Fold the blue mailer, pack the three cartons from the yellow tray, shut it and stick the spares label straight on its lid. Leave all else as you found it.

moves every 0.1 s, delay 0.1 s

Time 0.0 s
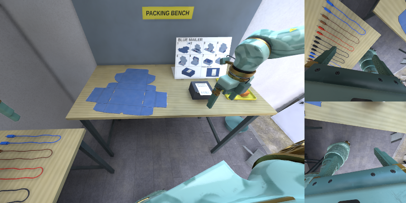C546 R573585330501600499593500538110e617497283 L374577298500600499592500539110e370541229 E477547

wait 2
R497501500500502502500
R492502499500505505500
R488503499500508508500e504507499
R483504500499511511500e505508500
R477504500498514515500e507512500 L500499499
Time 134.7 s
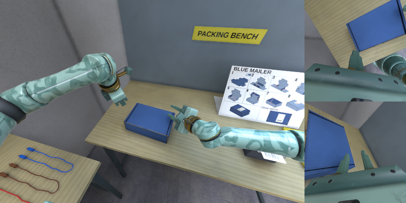C542 R523603345453534581532421552036e613562273 L466588344509596527558517420000e397555303 E509543

L480487504500483496500e487493492
L480486504500483495500e487492491
L479486504500483495500
L479486504500483495500
L479487504500483495500
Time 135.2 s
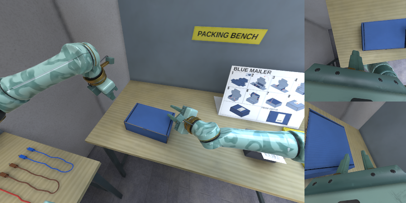C542 R524603345452533581531420551036e613562273 L455581346509595530581511443000e390551298 E509543

L480487504500483496500
L479486504500483496500
L479486504500483495500
L479486504500483495500
L480487504500484495500
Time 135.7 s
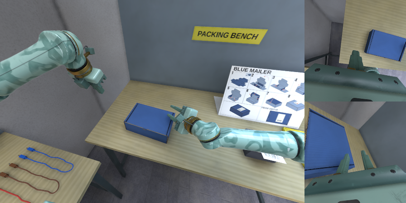C542 R524603345452533581531420551036e613562273 L444574349507594533596503471000e384546293 E509543

L488492503500490497500
L496497500500496499500
hold
L500500500
L500500500
B500499494
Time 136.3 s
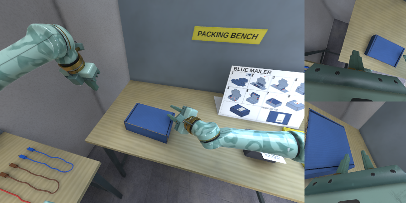C542 R524603345452533581531420551036e613562273 L439571350506594534599500484000e381543290 E509543

B500498484
B500497472
B500496462
B500495452
B499494443
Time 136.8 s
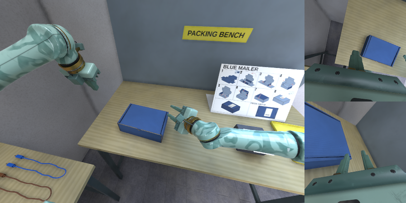C542 R524603345452533581531420551036e613562273 L439571350506594534599500483000e382544290 E509543

B499494435
B499493428
B500492424
B500492423
B499492420
